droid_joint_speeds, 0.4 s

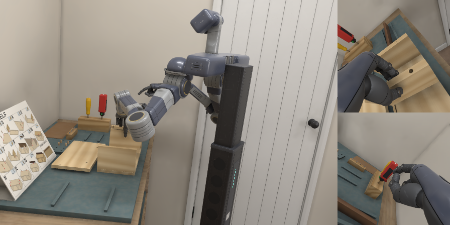R joints 83 36 -80 126 51 -58 -5, 463 -160 256, 43 25 -87, 75 43 49, 0, tips 33 78 95, 29 110 122, 5 40 64, -10 37 59, -22 38 55. L joints 89 64 -101 122 79 -60 -27, 350 189 149, 1 -2 -100, -53 85 -2, 10, tips 16 -31 124, 24 -56 126, 6 -56 125, -10 -43 56, -22 -42 51. Torso joints 684. Base. Camera -579 1437 678, 47 -85 -25, -85 -51 10

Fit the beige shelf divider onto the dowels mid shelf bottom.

[0.00, 0.00, 0.00, 0.00, 0.00, 0.00, 0.00, 1.00, 0.000, 0.000, 0.000, 0.000, 0.000, 0.000, 0.000, 0.000, 0.000, 0.000, 0.000, 0.000, 0.000, 0.000, 0.000, 0.00, 0.02, 0.03, 0.02, 0.02, -0.02, 0.02, 1.00, -0.004, 0.000, 0.000, 0.000, 0.000, 0.000, 0.000, 0.000, 0.000, 0.000, 0.000, 0.000, 0.000, 0.000, 0.000, 0.000, 0.000, 0.000, 0.000]
